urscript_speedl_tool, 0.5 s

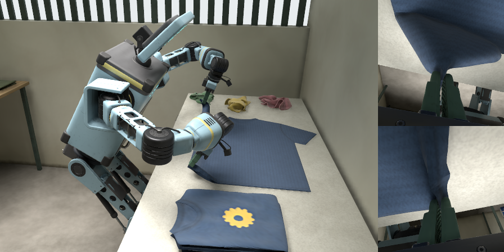R 17 672 1127, -52 85 8, -14 1 -99, 3. L 84 582 1605, -33 94 6, -13 1 -99, 5. Base. Camera 1540, 0 41 91, 100 0 0

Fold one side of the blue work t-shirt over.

speedl(in_tool([0.053, 0.002, -0.030, 0.00, -0.27, 0.01]), a=5) # right
rq_move(255) # right
speedl(in_tool([0.105, -0.001, -0.022, 0.01, -0.04, 0.00]), a=5) # left
rq_move(240) # left
set_base([0.000, 0.000, 0.000])
